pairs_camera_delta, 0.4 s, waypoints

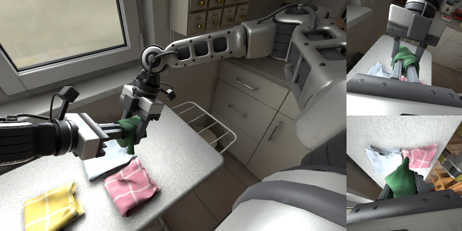R -119 51 453, -38 87 30, 73 49 -49, 48. L -131 38 428, 60 -2 80, 72 46 -53, 13. Base. Head -37 43. Camera 1353, 0 -73 -68

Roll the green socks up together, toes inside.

R: position x=+0 y=+0 z=+0 rotation rx=-0.1 ry=+0.0 rz=+0.0 grip=-10 | L: position x=+0 y=+0 z=+0 rotation rx=-0.1 ry=+0.1 rz=+0.0 grip=+1 | base forward=+0 left=+0 turn_left=+0.0
